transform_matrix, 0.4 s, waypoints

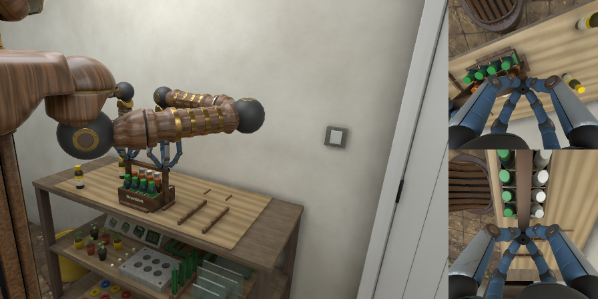R 555 -102 1050, -1 0 -100, 72 -70 0, 25, tips 0 -22 178, 22 -1 178, -1 23 178, -23 -1 178. L 555 110 1051, 0 0 -100, -43 90 0, 23, tips 0 21 180, 22 0 180, 0 -21 179, -20 0 179. Base. Camera -371 -839 1497, 85 42 -30, 46 -89 5
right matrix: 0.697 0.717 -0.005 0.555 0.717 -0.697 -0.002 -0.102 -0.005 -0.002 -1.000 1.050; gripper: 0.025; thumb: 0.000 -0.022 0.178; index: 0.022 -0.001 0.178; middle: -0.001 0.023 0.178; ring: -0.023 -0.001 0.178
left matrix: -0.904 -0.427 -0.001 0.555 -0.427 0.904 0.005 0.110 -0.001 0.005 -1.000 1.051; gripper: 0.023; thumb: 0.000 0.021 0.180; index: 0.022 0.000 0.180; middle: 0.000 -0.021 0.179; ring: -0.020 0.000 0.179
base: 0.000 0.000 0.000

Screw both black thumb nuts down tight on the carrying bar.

right matrix: 0.511 0.860 -0.004 0.555 0.860 -0.511 -0.003 -0.102 -0.005 -0.002 -1.000 1.052; gripper: 0.031; thumb: 0.000 -0.025 0.178; index: 0.025 -0.001 0.178; middle: -0.001 0.026 0.178; ring: -0.026 -0.001 0.179
left matrix: -0.774 -0.634 -0.003 0.554 -0.634 0.774 0.004 0.110 0.000 0.005 -1.000 1.052; gripper: 0.029; thumb: 0.000 0.024 0.179; index: 0.025 0.000 0.179; middle: 0.000 -0.024 0.178; ring: -0.024 0.000 0.179
